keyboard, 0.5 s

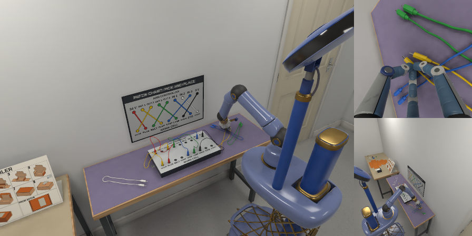R 337 1135 1480, 27 81 52, -37 59 -72, 1, tips 0 -8 145, 8 4 145, -8 4 145. Base. Camera 1157, -3 57 82, 100 6 0

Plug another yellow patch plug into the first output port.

> d5 r2 w36 q9 x1 thumb 0 -1 1 index 0 1 1 middle -1 1 1
